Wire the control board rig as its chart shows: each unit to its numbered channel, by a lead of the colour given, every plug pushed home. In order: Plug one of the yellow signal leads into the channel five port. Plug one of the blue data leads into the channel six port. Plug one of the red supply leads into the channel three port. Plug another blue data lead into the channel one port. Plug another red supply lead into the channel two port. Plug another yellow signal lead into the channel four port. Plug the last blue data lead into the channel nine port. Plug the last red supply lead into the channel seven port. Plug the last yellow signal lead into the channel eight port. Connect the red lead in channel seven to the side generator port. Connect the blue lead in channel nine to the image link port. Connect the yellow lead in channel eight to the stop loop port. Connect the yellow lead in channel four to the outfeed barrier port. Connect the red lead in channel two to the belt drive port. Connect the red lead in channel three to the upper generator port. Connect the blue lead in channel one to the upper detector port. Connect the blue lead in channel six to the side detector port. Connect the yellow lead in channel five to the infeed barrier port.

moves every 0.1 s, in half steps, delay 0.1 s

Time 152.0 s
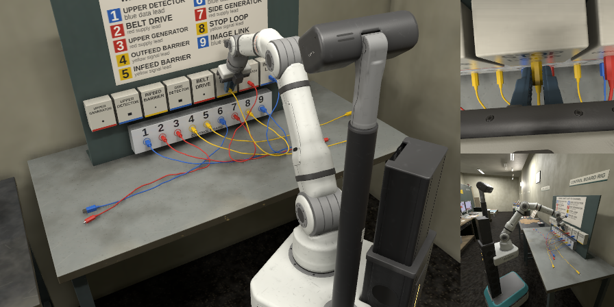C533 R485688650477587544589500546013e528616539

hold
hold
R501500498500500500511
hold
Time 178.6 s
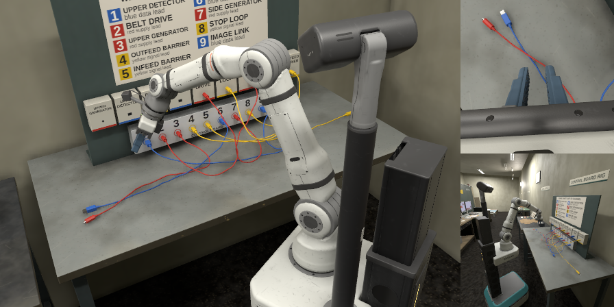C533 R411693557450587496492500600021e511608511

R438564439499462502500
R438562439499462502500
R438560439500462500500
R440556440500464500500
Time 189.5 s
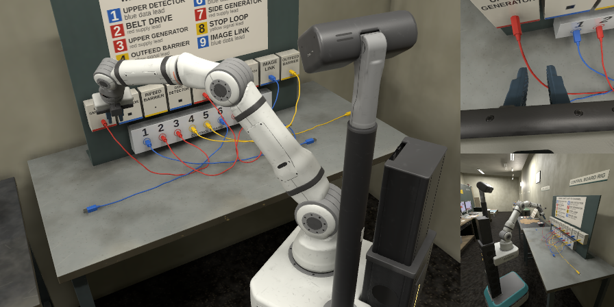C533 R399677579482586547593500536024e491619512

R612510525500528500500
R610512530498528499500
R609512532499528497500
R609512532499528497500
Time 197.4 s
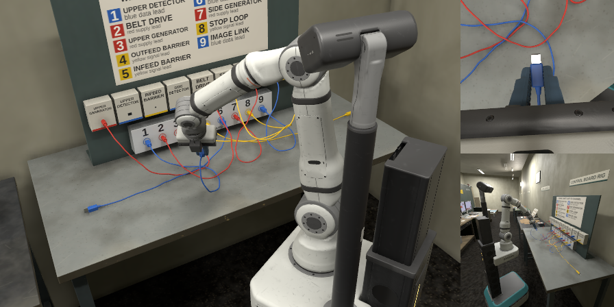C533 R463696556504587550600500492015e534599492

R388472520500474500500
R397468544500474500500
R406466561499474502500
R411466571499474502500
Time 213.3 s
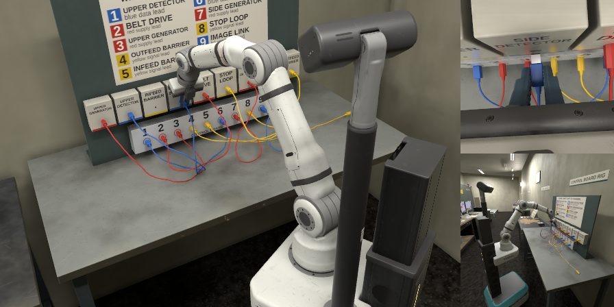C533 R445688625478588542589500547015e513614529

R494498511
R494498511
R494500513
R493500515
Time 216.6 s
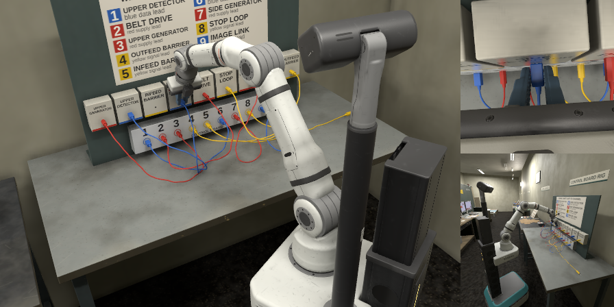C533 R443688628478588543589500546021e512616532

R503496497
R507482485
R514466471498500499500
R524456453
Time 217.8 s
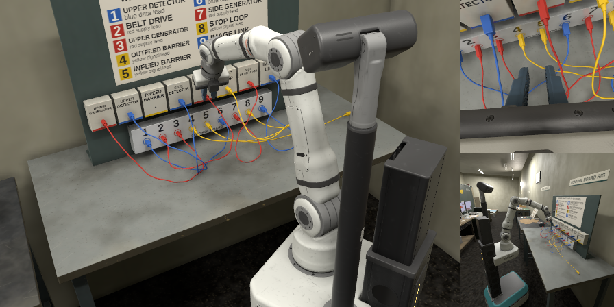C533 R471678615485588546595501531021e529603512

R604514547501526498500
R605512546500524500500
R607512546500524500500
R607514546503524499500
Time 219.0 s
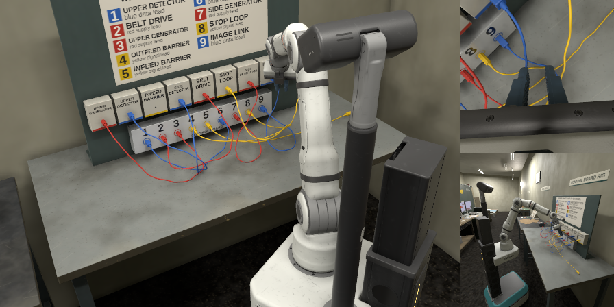C533 R536687643510587547598500478021e541608528

R602534542501524498500
R598542541500524500500
R592550539500524500500
R590554539501524498500
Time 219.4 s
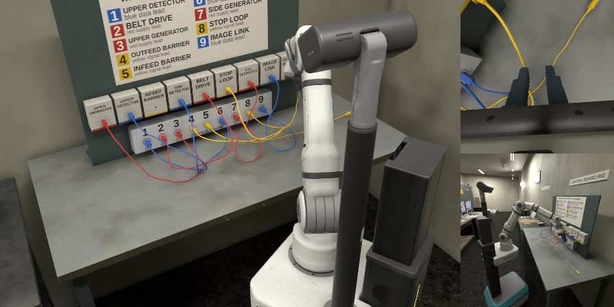C533 R557694652518587545592500462021e547613538

R589558538501526498500
R590558541503526499500
R590556541503524499500
R587554542501524498500
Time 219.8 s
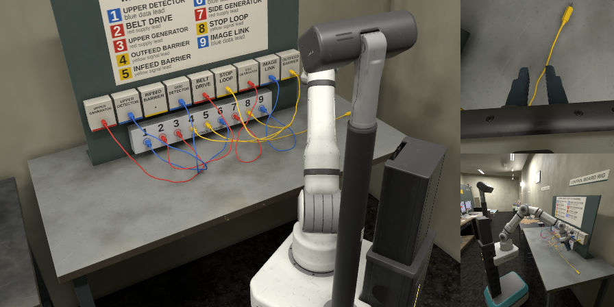C533 R576705661527587541584500446021e553622550

R583552541501522498500
R576546538501520498500
R565538532502518501500
R549528525502512501500
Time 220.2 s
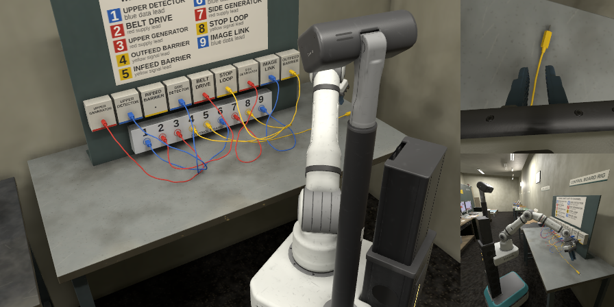C533 R593716669533587537574500433021e560634561

R534522518501506498500
R518510508501502498500
hold
hold
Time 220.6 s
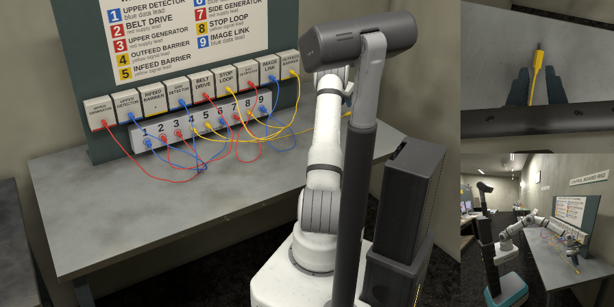C533 R601721673536587535570500429021e563641566

hold
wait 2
R499500502
hold
R499500502
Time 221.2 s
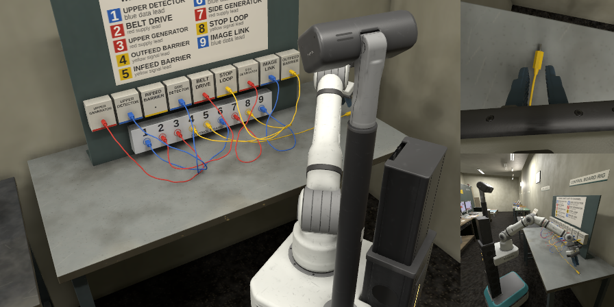C533 R601721673536587535570500429021e563641566

hold
hold
R500500500500502500500
R503508503500508500500
R504518506500514500500
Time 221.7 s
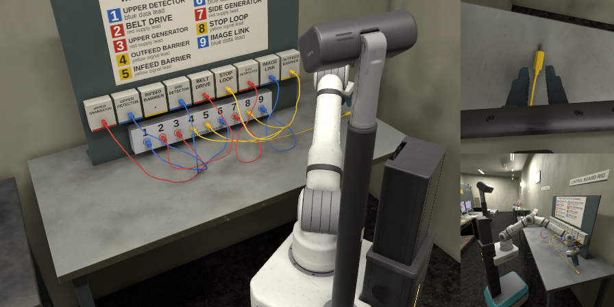C533 R601721674536587535570500428021e563641566

R508526509500520500500
R509530509500522500500
R511532510500524500500
R511534510500524500500
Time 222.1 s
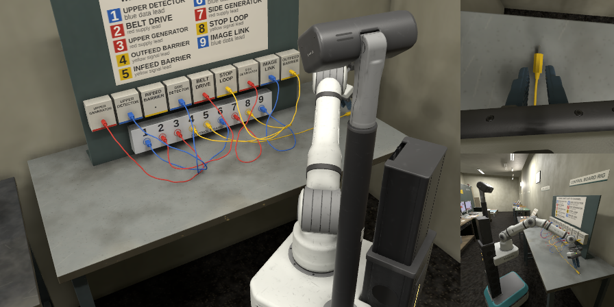C533 R602725675540587530560500420021e563647570

R512530508500516500500
R513526506500508500500
R511520506
R509516505
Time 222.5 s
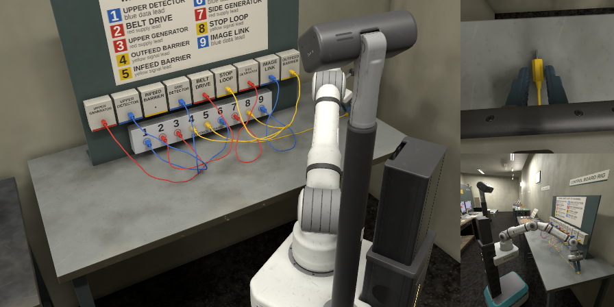C533 R605732677543587525550500413021e564655574

hold
R502502501
R500502500500500500479
hold
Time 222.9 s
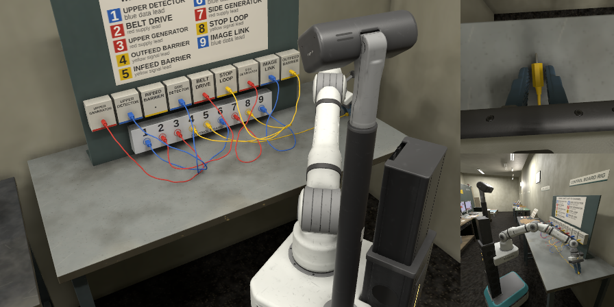C533 R606734678543587525550500413021e564657575

hold
hold
hold
hold
R495482496
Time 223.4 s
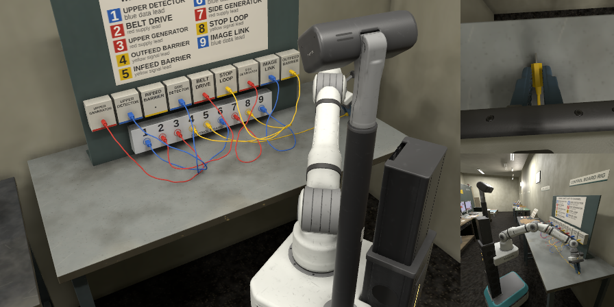C533 R606734678543587525550500413013e564657575

R490460492500498500500
R487434483500494500500
R487424470500488500500
R492422449500484500500
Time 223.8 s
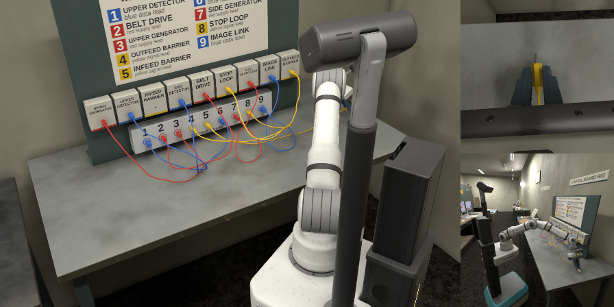C533 R604725675542587526552500415013e563652573

R499430428500482500500
R508450408500480500500
R513470397499480502500
R513486392499480502500
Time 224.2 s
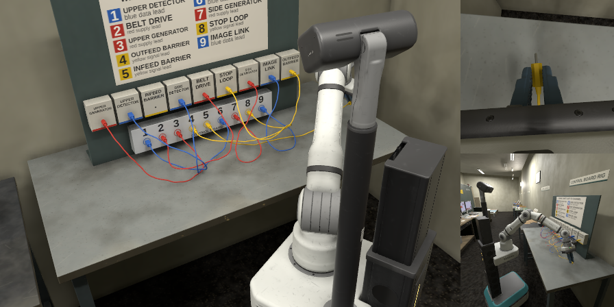C533 R604713659539586532564500423013e563631558

R507490391498482499500
R487492392498480499500
R467488396498480499500
R444486410499480502500
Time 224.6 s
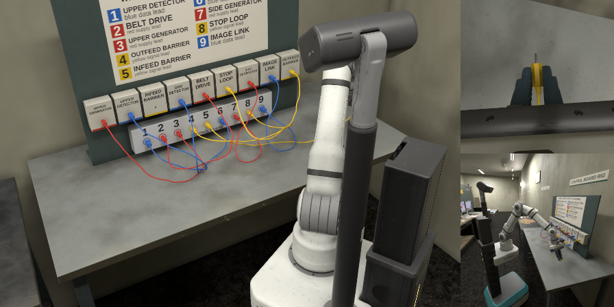C533 R604711637534586538574500433013e562616540

R425486422499482502500
R410486436498482499500
R403486444498480499500
R399484447497480501500
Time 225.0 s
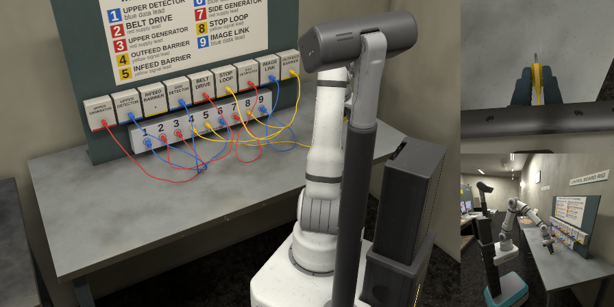C533 R588708621529586542583500444013e556606523

R399484447499480502500
R399486449499480502500
R399486449500480500500
R399486449500480500500
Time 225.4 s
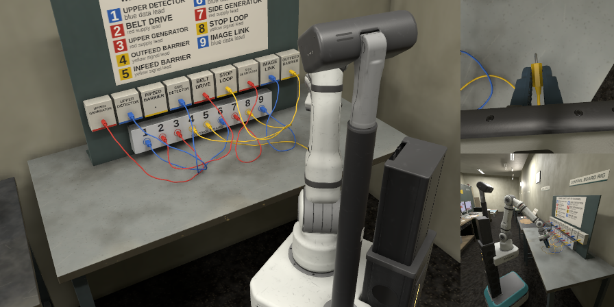C533 R568705610522586545590500456013e549601509

R397484449499480502500
R397484449499480502500
R397486449497480501500
R397486449497478501500
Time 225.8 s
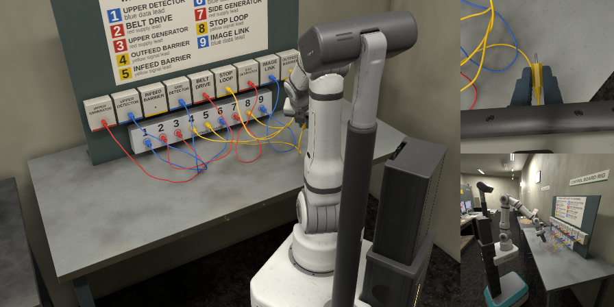C533 R547701599516586548595500469013e546599496

R397484449499478502500
R397484449499480502500
R396484451499480502500
R394484458499480502500
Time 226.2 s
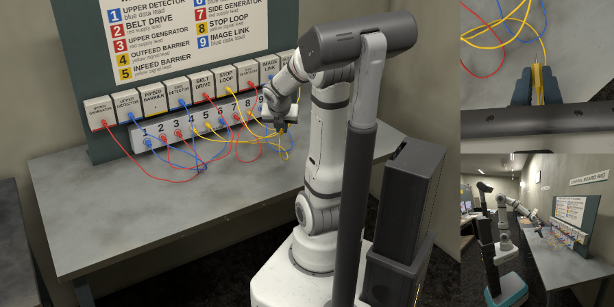C533 R527699588509586550599500483013e546598485

R392482464500480500500
R387480477500480500500
R384478489497478501500
R383476503497478501500
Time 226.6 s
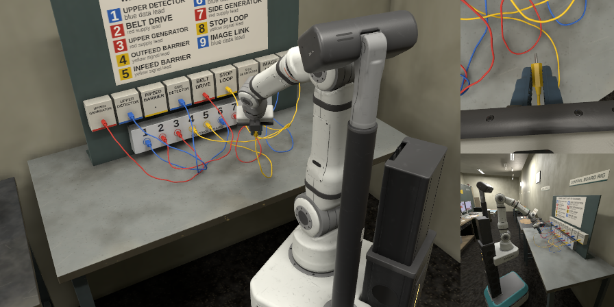C533 R505695581502586551600499497013e548598483

R386474514499480502500
R386474525499480502500
R387476530499480502500
R387476530500480500500
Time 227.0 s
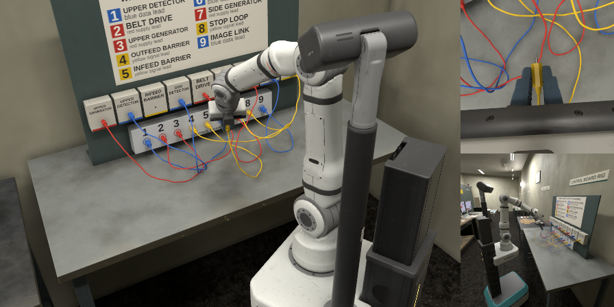C533 R482690584494587549599500512013e542598491

R389474530502480501500
R389474530501480503500
R391476531499478502500
R392480533500478500500
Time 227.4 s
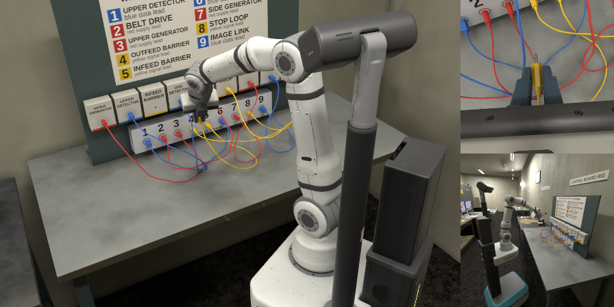C533 R459685589487587548597500526013e531601500

R392484538502480501500
R398494546501480503500
R406504553499480502500
R426516558499484502500
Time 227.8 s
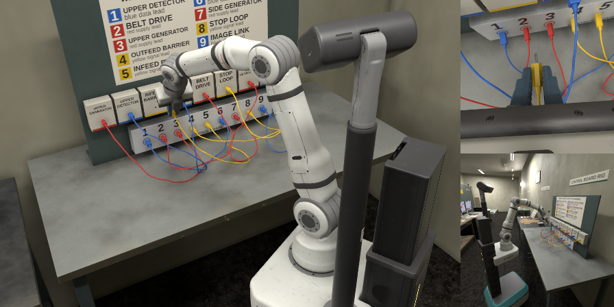C533 R437682598480587546592500540013e518606511

R446524556502488501500
R465524547
R479520537
R489512520
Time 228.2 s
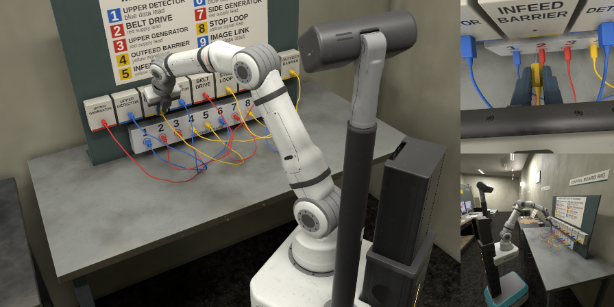C533 R426687608477587545589500546013e508613521

hold
hold
hold
R499500502
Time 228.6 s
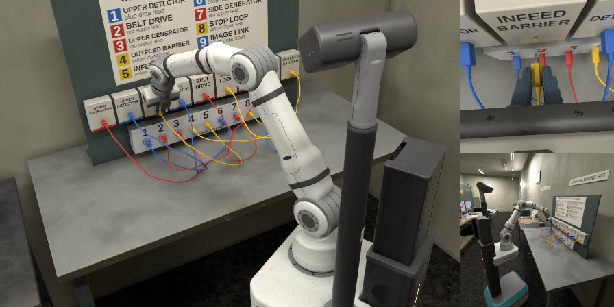C533 R426688610477586545589500546013e506615523

R499500504
R497498508
R496498511500498500500
R496500511
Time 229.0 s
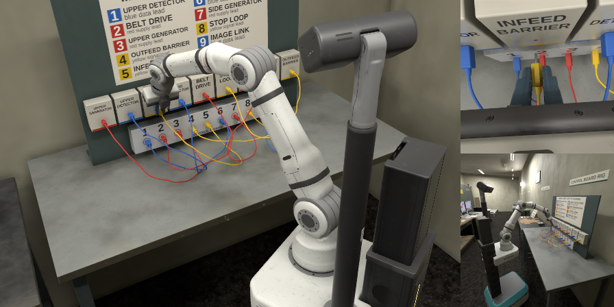C533 R425688611477586545589500546013e506615523

R496500511
R496498511
R496498511
R495500509
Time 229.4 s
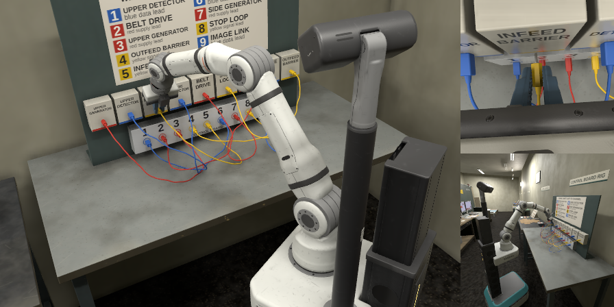C533 R424688613477586545588500547013e505616525

R495500509
R494500511
R496500511
R494498513499500502500
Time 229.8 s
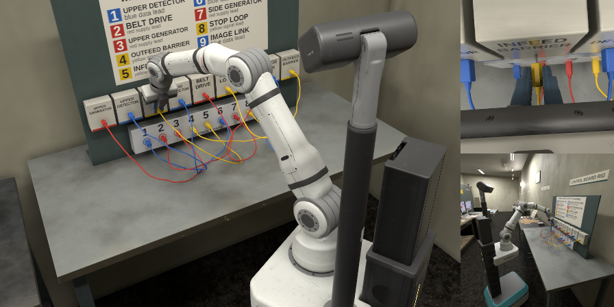C533 R423688615477587544588500547013e503618527

R494498513
R493498515
R494498513
R492498516
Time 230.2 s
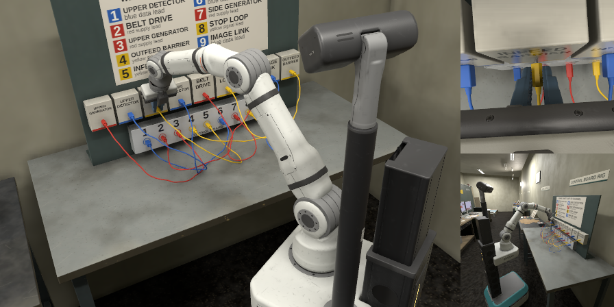C533 R423688616477587543588500547013e502619528

R492498516
R491498516
R494498511
hold
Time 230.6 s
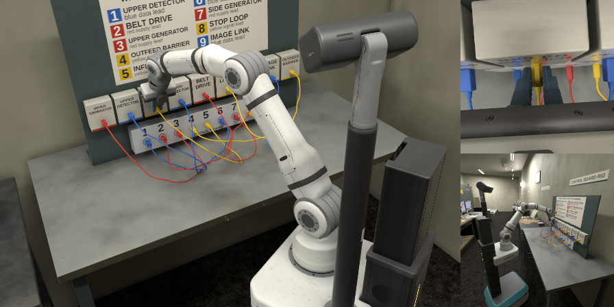C533 R422688617477587543588500547013e501620530

hold
R498498506
R500498500
R501498498
hold
